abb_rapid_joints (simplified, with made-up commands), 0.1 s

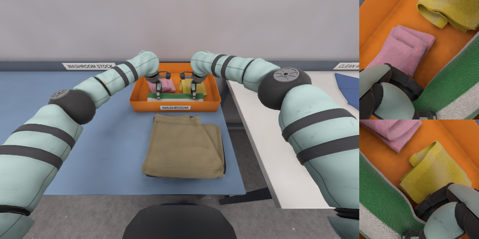R joints 105 26 -100 44 123 -73 59, 676 -74 845, -36 0 -93, 93 1 -36, 20, tips 13 22 105, 18 54 105, 3 55 105. L joints 90 30 -64 50 97 -92 65, 674 108 847, -36 -1 -93, -93 0 36, 19, tips 13 -23 105, 17 -54 105, 4 -54 105. Torso joints 173. Base. Head 0 40. Camera 191 0 1280, 60 0 -80, 0 -100 0
T_ROB_R: MoveAbsJ [104.9,26.0,-100.1,43.7,122.9,-73.5,59.4], v10, fine, tool0;
T_ROB_R: g_MoveTo 19.8;
T_ROB_R: Set_thumb [12.6,22.2,105.0];
T_ROB_R: Set_index [17.5,54.0,105.3];
T_ROB_R: Set_middle [3.5,55.2,105.4];
T_ROB_L: MoveAbsJ [90.4,30.0,-63.9,49.5,97.0,-91.7,65.5], v10, fine, tool0;
T_ROB_L: g_MoveTo 19.0;
T_ROB_L: Set_thumb [13.0,-22.6,104.7];
T_ROB_L: Set_index [17.4,-54.2,105.4];
T_ROB_L: Set_middle [3.7,-54.1,105.2];
Set_torso [173.0];
Set_base [0.0,0.0,0.0];
Set_head [0.0,40.2];

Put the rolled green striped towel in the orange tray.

T_ROB_R: MoveAbsJ [105.6,27.8,-101.2,47.7,120.2,-70.7,61.5], v200, fine, tool0;
T_ROB_R: g_MoveTo 48.2;
T_ROB_R: Set_thumb [12.6,7.2,105.0];
T_ROB_R: Set_index [17.6,71.0,105.3];
T_ROB_R: Set_middle [3.5,71.2,105.4];
T_ROB_L: MoveAbsJ [89.8,31.6,-64.2,53.1,95.2,-90.3,67.2], v150, fine, tool0;
T_ROB_L: g_MoveTo 48.1;
T_ROB_L: Set_thumb [13.0,-7.6,104.7];
T_ROB_L: Set_index [17.4,-71.2,105.4];
T_ROB_L: Set_middle [3.7,-71.1,105.2];
Set_base [0.0,-0.2,0.0];
Set_head [-0.1,40.2];
